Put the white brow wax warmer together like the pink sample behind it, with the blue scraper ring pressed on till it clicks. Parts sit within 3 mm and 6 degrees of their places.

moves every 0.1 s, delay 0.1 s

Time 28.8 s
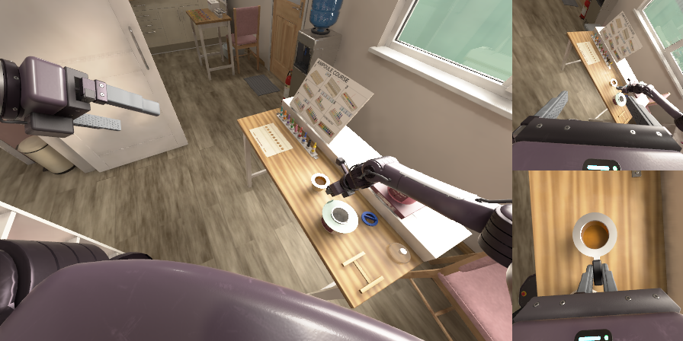C553 R582674355487594530590499543015e607571271 L446550319547569555588457479110e372553245

R502453491
R503454485
R505459476
R507467466
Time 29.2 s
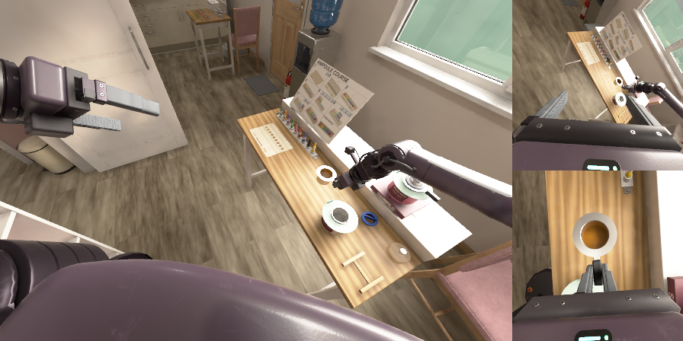C553 R583655352487594530590499543015e615562265 L446550319547569555588456479110e372553245

R509479458
R510491454501501501500e520492459
R510499452
R510504452
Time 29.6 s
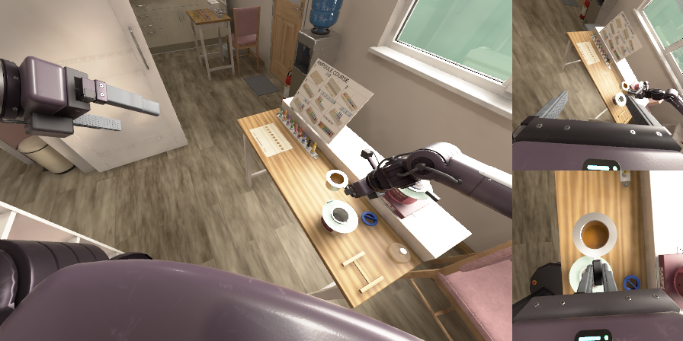C553 R586646335487594531591499542015e625557249 L446550319547569555588456479110e372553245

R510511454
R509517458
R506519469
R503517481
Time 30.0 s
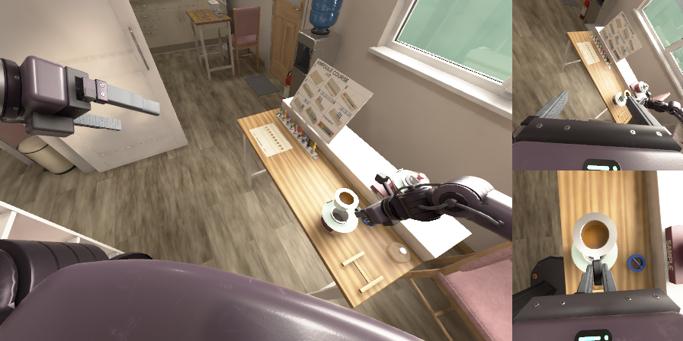C552 R590650316486594531591499542015e629557231 L447550319547569555588457479110e372553246

R501510491
R500503497
hold
hold
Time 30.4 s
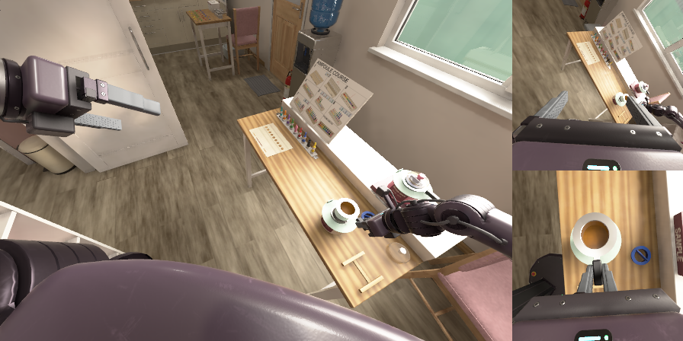C552 R591655311486594531591500542015e629558228 L447550319547569555588457479110e371553246

hold
hold
hold
R499499500
hold
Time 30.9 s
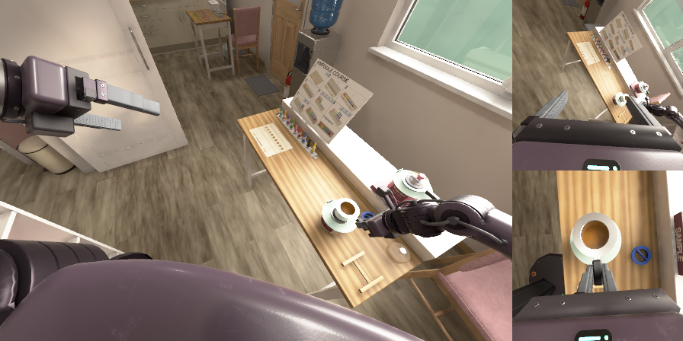C552 R591655311486594531591500542015e629558228 L447550319547569555588457479110e372553246

hold
hold
R499503499
R499509500
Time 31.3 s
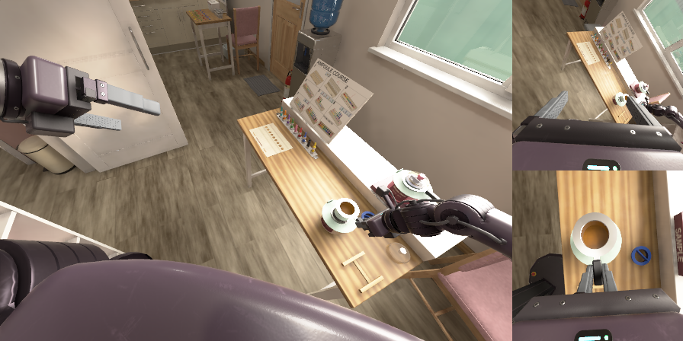C552 R591655311486594531591500542015e629558228 L447550319547569555588457479110e372553245

R499514500
R500516500
R500521499
R500524499
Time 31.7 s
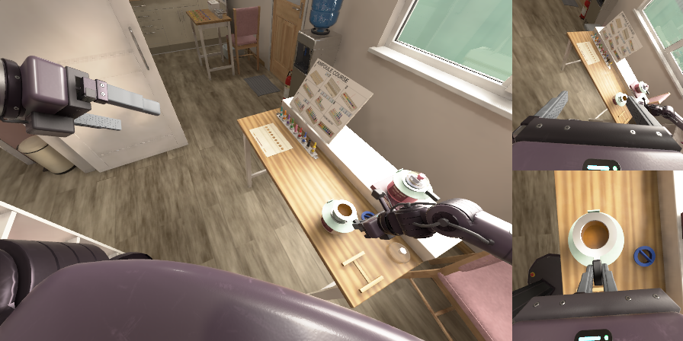C552 R591661311486594531591500542015e629560230 L447550319547569555588457479110e372553246

R499520498
R500512498
R500505499
hold
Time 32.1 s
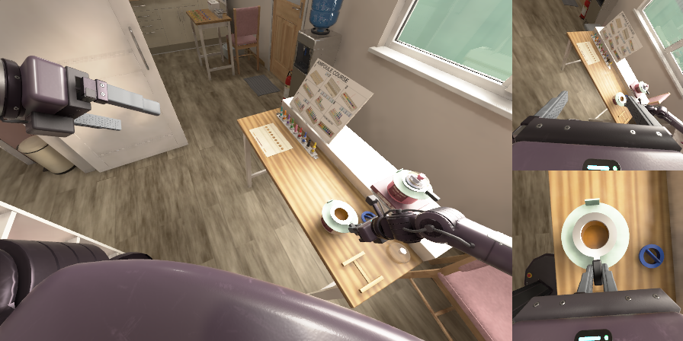C552 R591670311486594531591500542015e628563233 L447550319547569555588457479110e371553245

hold
hold
R500499499500500500517
hold
hold
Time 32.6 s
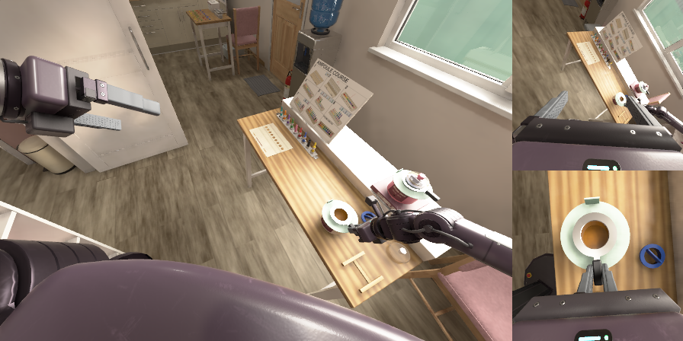C552 R591670311486594531591500542015e628563233 L447550319547569555588457479110e372553245

hold
hold
hold
hold
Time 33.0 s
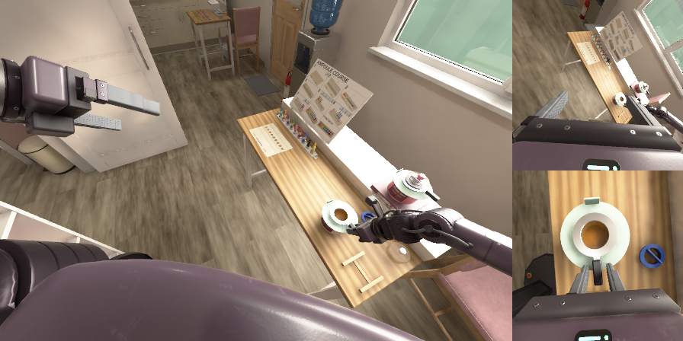C552 R591670311486594531591500542032e628563233 L447550319547569555588457479110e372553246

hold
R502489495
R504478493500501500500
R508477498500507500500e503488491
R511482504500513500500
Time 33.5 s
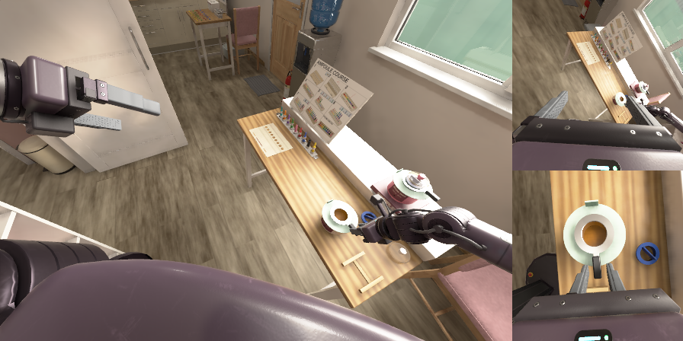C552 R592664310487594531592500540032e629561230 L447550319547569555588457479110e372553245

R510490506500517500500
R508495507500518500500 L500500500
R507497507500518500500
R507498507500518500500
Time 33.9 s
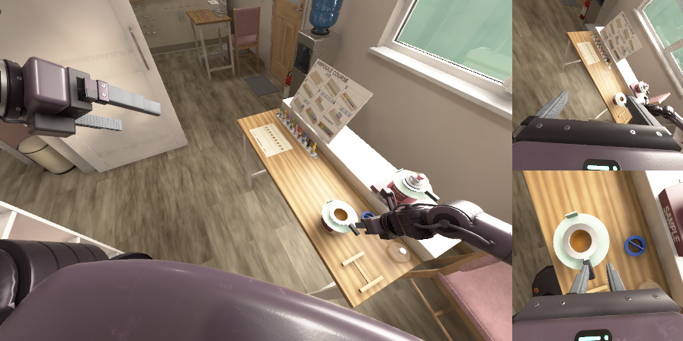C552 R596661313495594533599500515032e629559230 L447550320547569555588457479110e372553245

R507499506500518500500
R506498506500518500500
R506498506500518500500
R507499506500518499500
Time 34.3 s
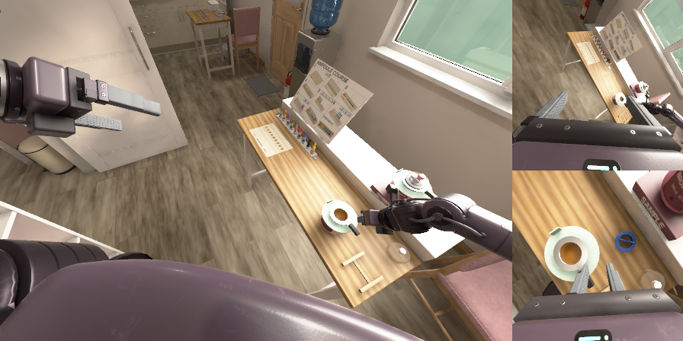C552 R599660316504594533599500487032e628560233 L447550319547569555588457479110e372553245

R507499507501518499500
R506499506500519500500
R506499506500518500500
R507499507500518500500
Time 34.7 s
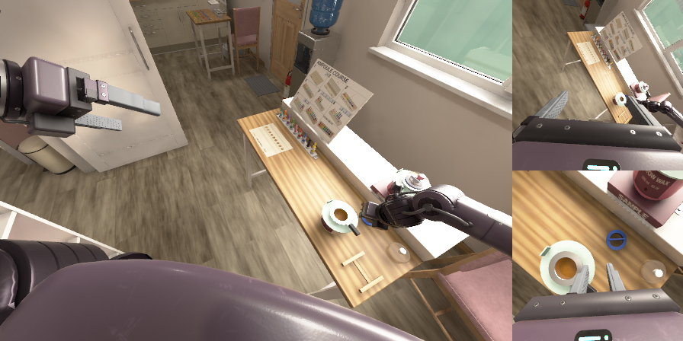C552 R602660319514594531592500460032e627562238 L447550319547569555588457479110e372553245

R507500506500518500500e495501518
R506500506500518500500
R507499507500518499500
R507500506500518499500
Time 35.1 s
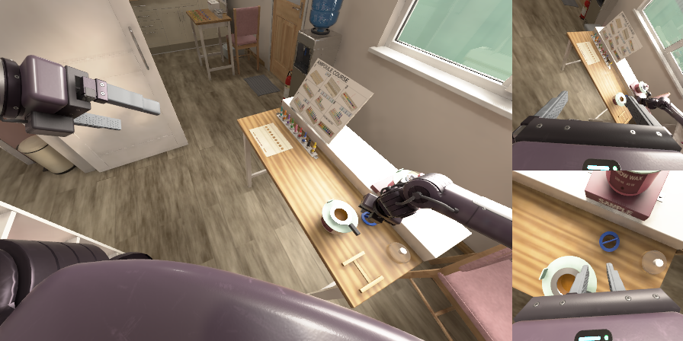C552 R606660322522594526577500436032e625563244 L447550319547569555588457479110e372553246

R506501506500518500500
R507501505500518500500
R507502505500518500500
R507503505500518500500
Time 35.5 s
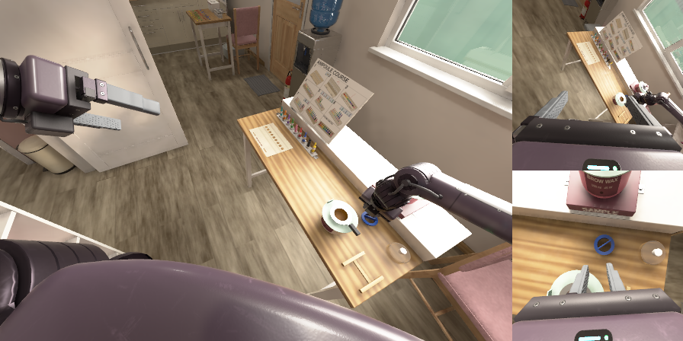C552 R609661325528594519557500418032e622565251 L447550319547569555588457479110e372553246

R507502505500518499500
R507503505500518499500
R507504504500518500500
R507505504501518500500
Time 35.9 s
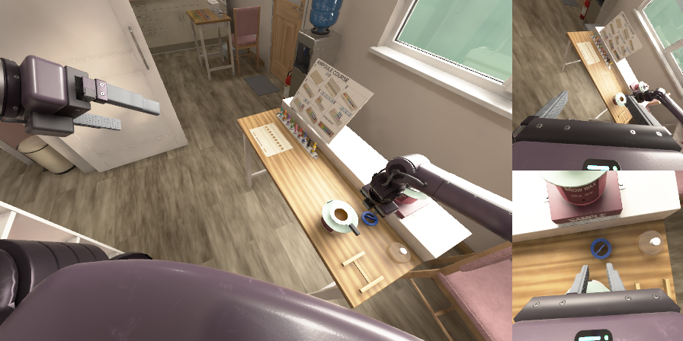C553 R612662328533594510532500405032e618568258 L447550319547569555588457479110e372553245

R506505503501518500500
R506505502500518500500
R506506503500518500500
R506507502500518500497
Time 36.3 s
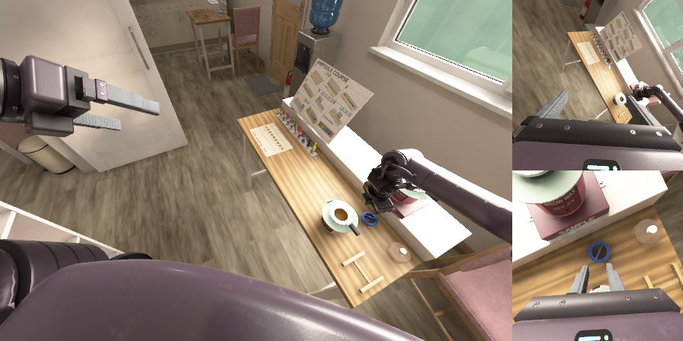C552 R615665330534594501504500400032e614570264 L447550319547569555588457479110e372553245

R506507501500518500497
R506508500500518499500
R505509500500518499500
R506511499500517500497
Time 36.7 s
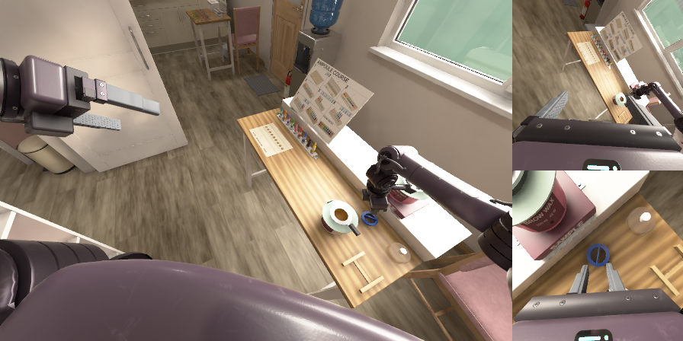C553 R617669331534594492476500403031e608574269 L447550319547569555588457479110e372553245

R507514498500513500500
R507516497500509500500
R504510498
R502503499501501500500
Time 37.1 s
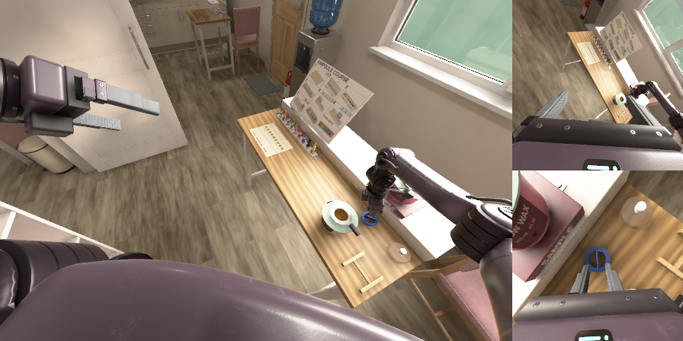C553 R620675330531594485459499409029e602577274 L446550319547569555588457479110e372553245

hold
R500499498
R500500498
R503508497
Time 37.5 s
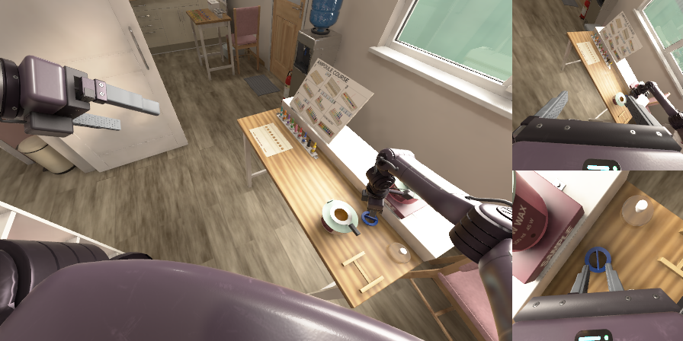C553 R620675330531594486459500409029e601578274 L446550319547569555588457479110e372553245

R506517496500501500500
R507520496
R507519496
R505515496
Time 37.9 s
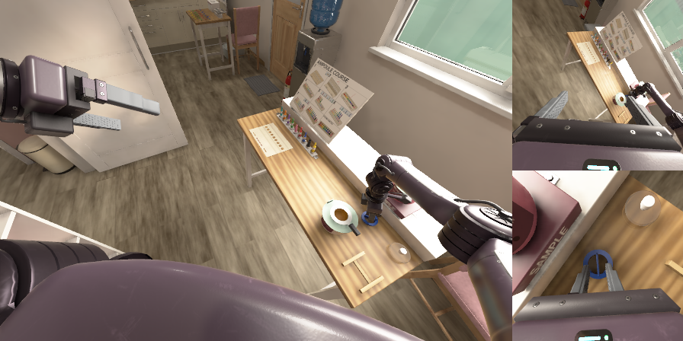C553 R623683329531594485458500409029e599581275 L447550319547569555588457479110e372553245

R503510497501500499471
R503506497
R502504497500500500500
hold
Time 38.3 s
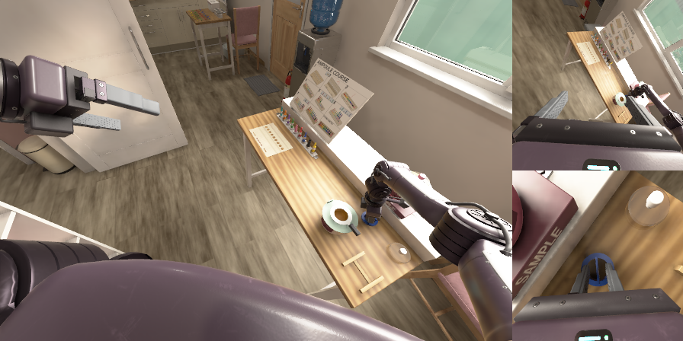C553 R624687328532594486458501409029e596583275 L447550319547569555588457479110e372553245

hold
hold
hold
hold
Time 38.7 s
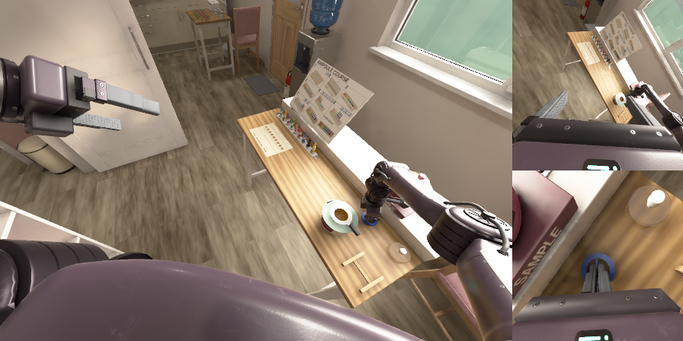C553 R624688328532594486458500409003e596583275 L447550319547569555588457479110e372553245

hold
R500488499
R500476499501499500500
R500469498500493500500
R499469497500487500500e523481489
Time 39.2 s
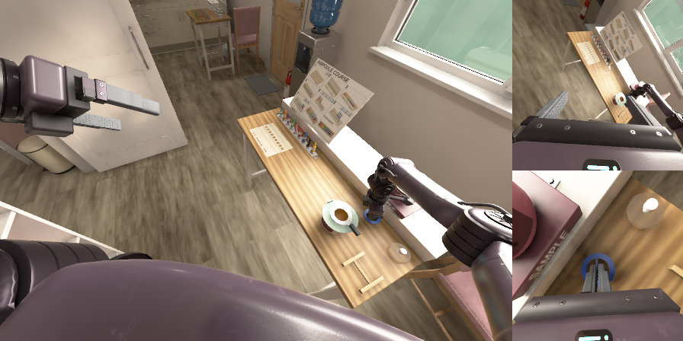C553 R624681328532594487460501408003e600581273 L447550319547569555588456479110e372553245

R499475499500484500500
R498482499500483500500
R498486499500482500500
R498486499500481500500
